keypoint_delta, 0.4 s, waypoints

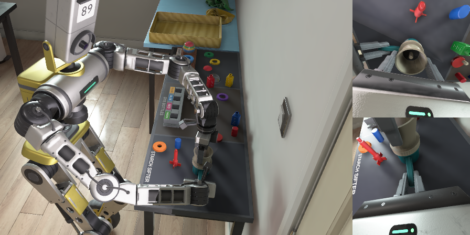R 132 995 877, 11 62 78, 99 0 -14, 15. L 143 926 964, 0 100 0, 30 0 95, 72. Base. Camera 1022, 3 62 79, 100 -5 0

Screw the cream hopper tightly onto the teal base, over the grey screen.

R501499500471500502521500498 L499501499510500521491500481 B500500500
